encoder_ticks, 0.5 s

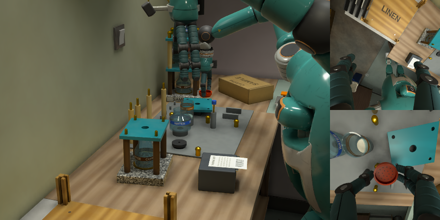R joints 75 130 -92 100 -65 65 -87, 234 -643 133, 1 0 -100, -37 -93 0, 46, tips 0 -31 145, 12 31 146, -12 32 147. L joints 138 56 -85 62 -60 115 -49, 492 187 468, 0 0 -100, 0 -100 0, 126, tips 0 75 145, 12 -74 147, -12 -74 147. Torso joints 462. Base. Camera 671 1088 703, -14 -93 -34, -99 16 -1
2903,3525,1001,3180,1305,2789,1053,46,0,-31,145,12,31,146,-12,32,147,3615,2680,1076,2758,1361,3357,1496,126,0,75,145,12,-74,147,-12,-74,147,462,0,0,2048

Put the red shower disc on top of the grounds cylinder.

2908,3472,1076,3186,1283,2836,1143,32,0,-10,138,12,15,142,-12,14,142,3616,2681,1076,2759,1361,3357,1497,126,0,75,145,12,-74,147,-12,-74,147,462,0,0,2048
